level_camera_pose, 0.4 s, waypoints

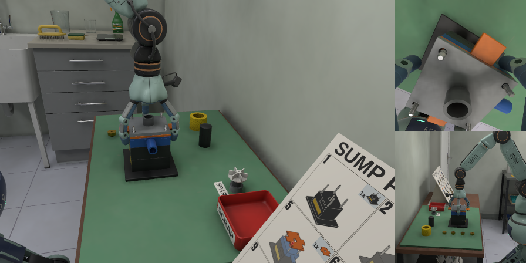R -104 327 644, 0 100 0, 26 0 -97, 116, tips 0 -66 147, 57 33 146, -57 33 147. Base. Camera 435, 3 45 90, 100 -6 0
R474582411500600500526500403116t500500500i500500500m500500500 B500500500

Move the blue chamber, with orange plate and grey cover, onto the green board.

R474582411500600500526500404107t500504500i497499501m505497500
